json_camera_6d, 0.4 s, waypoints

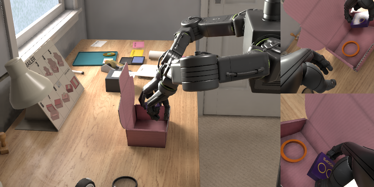R 50 48 1629, 11 89 44, -99 14 -3, 49, tips 12 9 104, 20 70 105, 5 70 106, -8 36 47, -18 35 43. L 74 84 1420, 21 91 34, 90 -4 -44, 18, tips 13 -24 104, 20 -54 105, 5 -55 105, -8 -34 55, -18 -33 50. Base. Camera 1590, -2 -90 -43
{"right": {"position": [0.050, 0.048, 1.629], "rotation": [0.085, 0.428, -0.900, -0.990, 0.138, -0.028], "gripper": 0.049, "thumb": [0.012, 0.009, 0.104], "index": [0.020, 0.070, 0.105], "middle": [0.005, 0.070, 0.106], "ring": [-0.008, 0.036, 0.047], "little": [-0.018, 0.035, 0.043]}, "left": {"position": [0.074, 0.084, 1.420], "rotation": [0.387, -0.402, 0.830, 0.897, -0.044, -0.439], "gripper": 0.018, "thumb": [0.013, -0.024, 0.104], "index": [0.020, -0.054, 0.105], "middle": [0.005, -0.055, 0.105], "ring": [-0.008, -0.034, 0.055], "little": [-0.018, -0.033, 0.050]}, "base": [0.000, 0.000, 0.000]}

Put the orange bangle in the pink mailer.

{"right": {"position": [0.048, 0.106, 1.649], "rotation": [0.073, 0.424, -0.903, -0.997, 0.059, -0.053], "gripper": 0.034, "thumb": [0.016, 0.047, 0.093], "index": [0.018, 0.049, 0.101], "middle": [0.005, 0.052, 0.101], "ring": [-0.008, 0.036, 0.047], "little": [-0.018, 0.034, 0.044]}, "left": {"position": [0.075, 0.084, 1.421], "rotation": [0.386, -0.401, 0.831, 0.897, -0.045, -0.439], "gripper": 0.019, "thumb": [0.013, -0.024, 0.104], "index": [0.020, -0.054, 0.105], "middle": [0.005, -0.055, 0.105], "ring": [-0.008, -0.034, 0.056], "little": [-0.018, -0.033, 0.049]}, "base": [0.000, 0.000, 0.000]}
